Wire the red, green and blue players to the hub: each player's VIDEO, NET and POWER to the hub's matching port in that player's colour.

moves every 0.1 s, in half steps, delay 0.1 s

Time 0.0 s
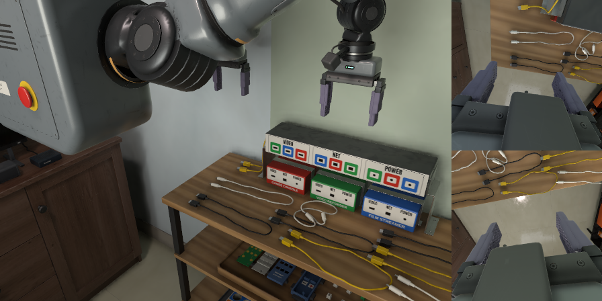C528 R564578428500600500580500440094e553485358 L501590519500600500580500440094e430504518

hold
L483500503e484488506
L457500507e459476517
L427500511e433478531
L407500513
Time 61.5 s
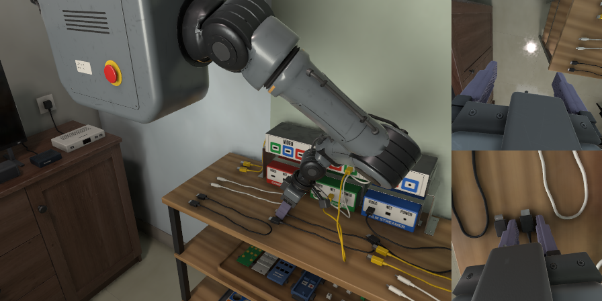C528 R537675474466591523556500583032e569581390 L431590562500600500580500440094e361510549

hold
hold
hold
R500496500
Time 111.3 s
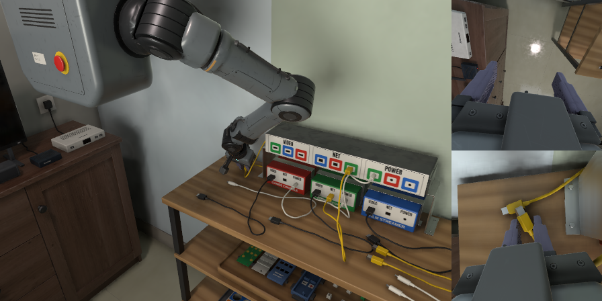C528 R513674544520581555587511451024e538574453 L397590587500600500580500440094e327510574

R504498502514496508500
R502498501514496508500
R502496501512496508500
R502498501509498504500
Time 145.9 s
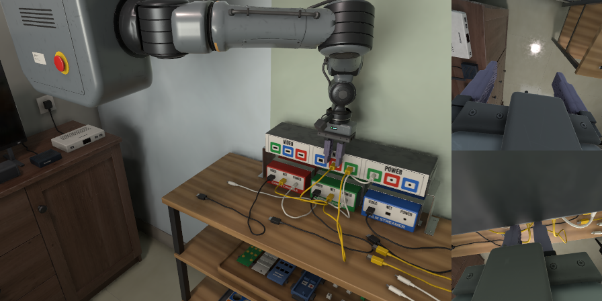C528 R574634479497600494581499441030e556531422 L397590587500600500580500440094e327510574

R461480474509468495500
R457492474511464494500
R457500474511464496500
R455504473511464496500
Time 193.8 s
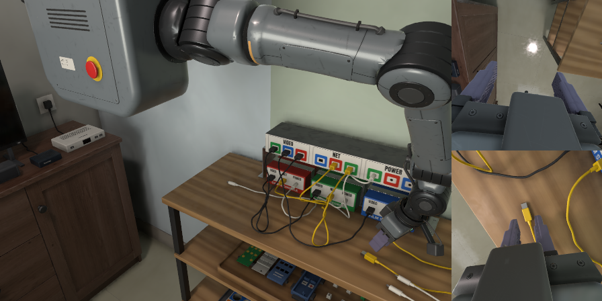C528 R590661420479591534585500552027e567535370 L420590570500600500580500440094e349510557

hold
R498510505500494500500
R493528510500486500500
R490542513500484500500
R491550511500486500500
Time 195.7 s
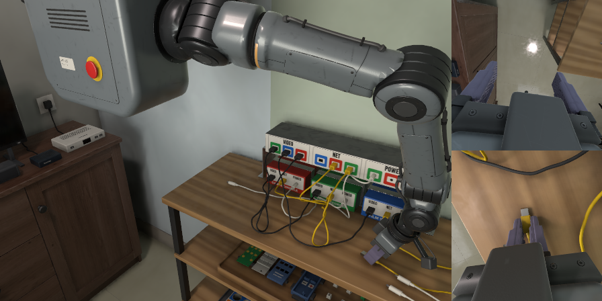C528 R588675423474591532578500563014e570545380 L420590570500600500580500440094e349510557

hold
R500486500
R500462500
R500438504500502500500
R498422514500506500500
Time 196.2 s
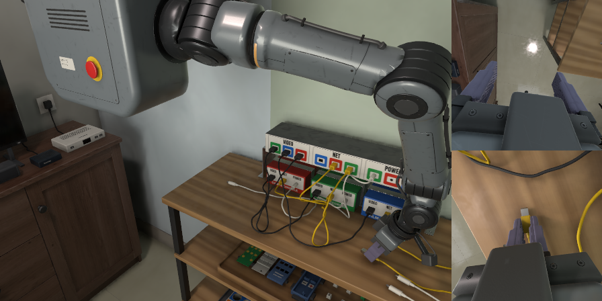C528 R588672423475591532578500563014e570542378 L419590570500600500580500440094e349510557

R493416530500514500500
R490418546500522500500
R489420559499526502500
R487422562501528503500
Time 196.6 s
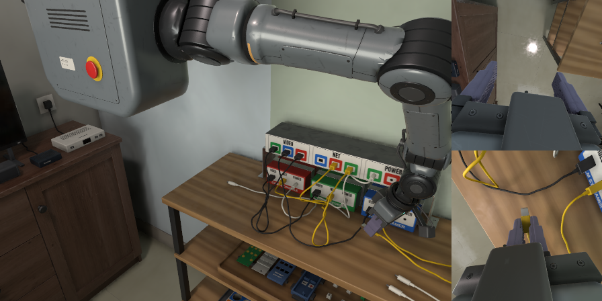C528 R587654429479592534584499554014e566533368 L420590570500600500580500440094e349510557

R485426563502530501500
R480434563500534500500
R478446563500536500500
R477462560500534500500
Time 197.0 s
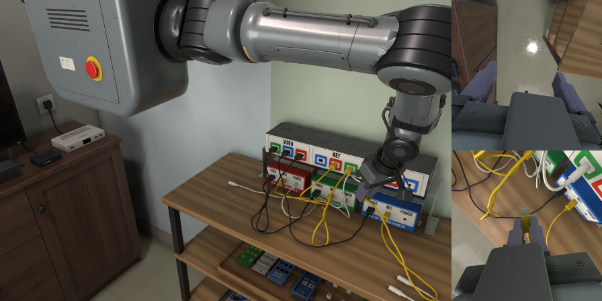C528 R583638442487592538594500533014e563528363 L420590570500600500580500440094e349510557

R474476554502534501500
R472488549502536501500
R469498545500536500500
R469502545500534500500
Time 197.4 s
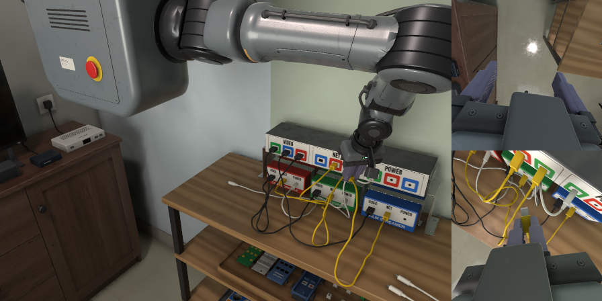C528 R578632454498591541600500506014e564529364 L420590570500600500580500440094e349510557

R470504543500534500500
R468504542500536500500
R468504542502536501500
R470504543502534501500e524516553
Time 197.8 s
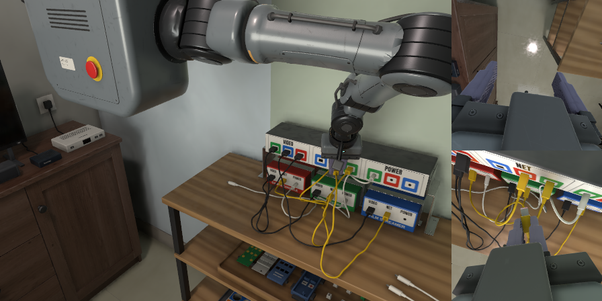C528 R571632464509591540598499480014e568532370 L420590570500600500580500440094e349510557

R470504541500534500500
R470502541498536499500
R470510541497534501500
R479518546500530500500
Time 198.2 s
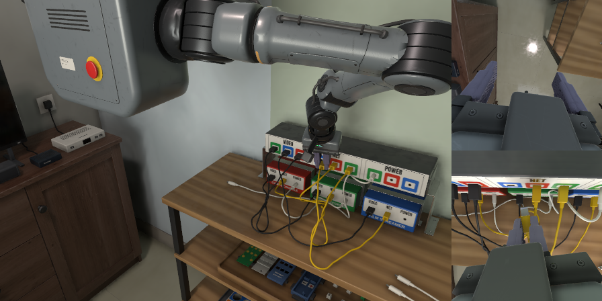C528 R564633473519591536589500455014e573536383 L420590570500600500580500440094e349510557

R494524543500522500500
R507526534500512500500
R511520520
R506510507
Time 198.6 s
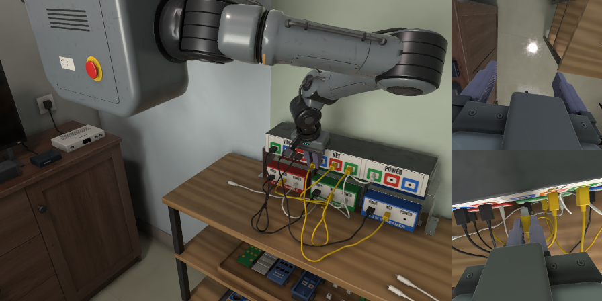C528 R562638482525591533580499440014e577542398 L419590570500600500580500440094e349510557

hold
hold
R504500506
R510500511501500503500
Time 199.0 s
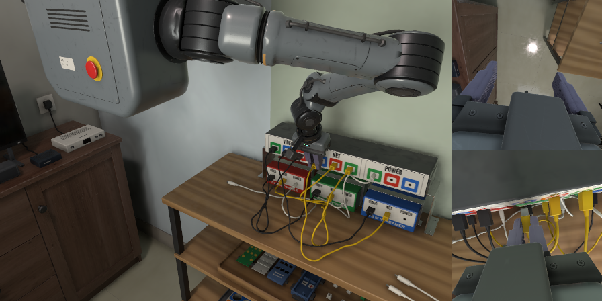C528 R563639483525591533580500440014e577542399 L420590570500600500580500440094e349510557

R513498515502500501500
R513496515503500499500
R511496514503500499500
R513494519503500497500
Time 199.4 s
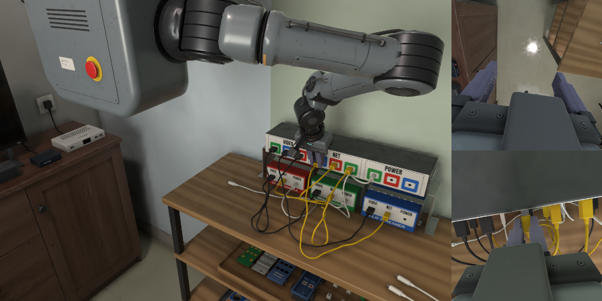C528 R565639486524591533580501440014e577542400 L419590570500600500580500440094e349510557

R516492523504500495500
R520490524506502496500
R524490530509502495500
R526488534
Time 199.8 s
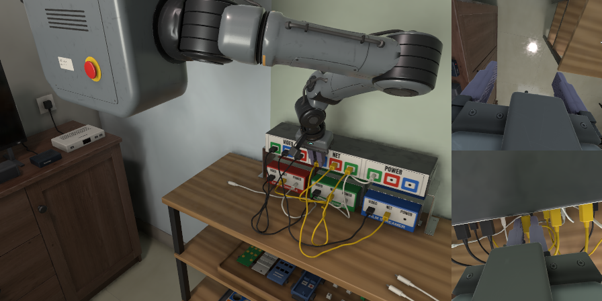C528 R566639487524591533580501441014e577542401 L419591569500600500580500440094e349510557

hold
hold
R515492520506502496500
R509494513503502497500
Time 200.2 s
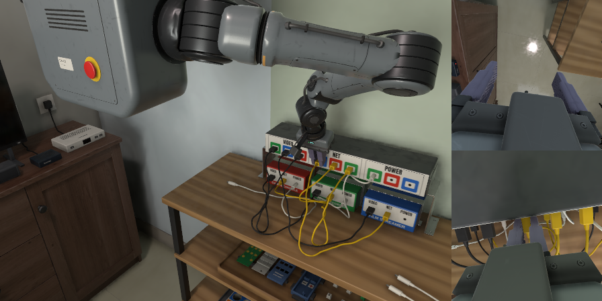C528 R566639487524591533580501440014e577543401 L419591569500600500580500440094e349510557

R504498506501500498500
R500502500500500500500
R498502499
hold
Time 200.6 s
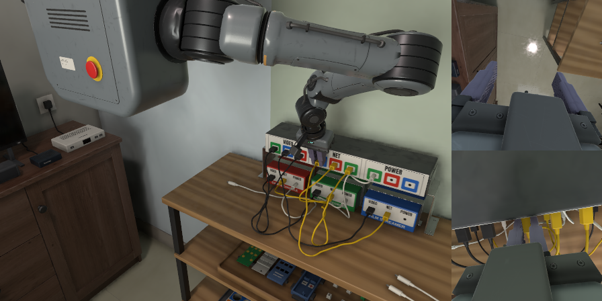C528 R566639487524591533580500440014e577543401 L420590570500600500580500440094e349510557

hold
R498502499500500500510
hold
hold
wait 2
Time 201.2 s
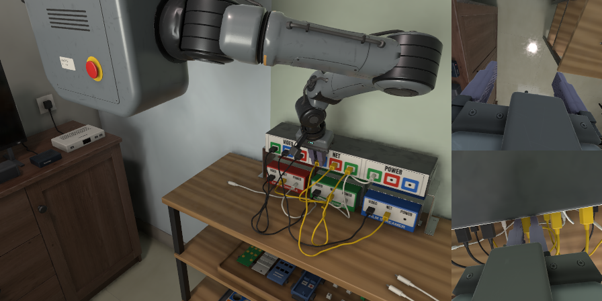C528 R566639487524591533580500440018e577543401 L420590570500600500580500440094e349510557

hold
R497486497e503486499
R487466485
R474452484500492500505
